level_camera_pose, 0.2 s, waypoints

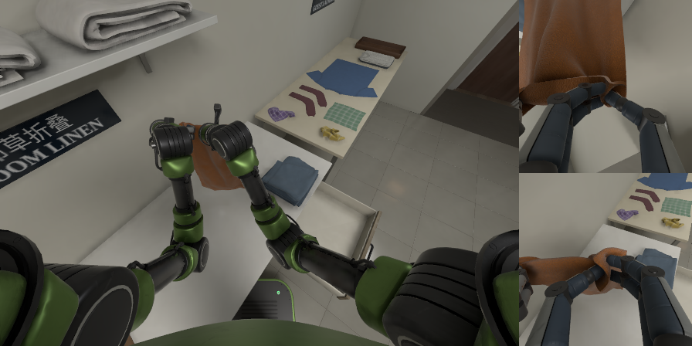R -124 447 491, 5 62 78, 100 2 -8, 0, tips 0 -8 142, 12 10 145, -12 8 144. L -265 446 502, 5 62 79, -97 -16 19, 0, tips 0 7 141, 12 -7 143, -12 -8 144. Base. Head 0 55. Camera 1802, 0 82 57, 100 0 0
R469612373505562578600502492000t500500500i500500500m500500500 L434612376505562579403484519000t500500500i500500500m500500500 B500500500 E500500

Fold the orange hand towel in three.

R472604373501554584600500498000t500521488i500481491m500484493 L437604373501554584402485510000t500479488i500516493m500517491 B500501500 E499500
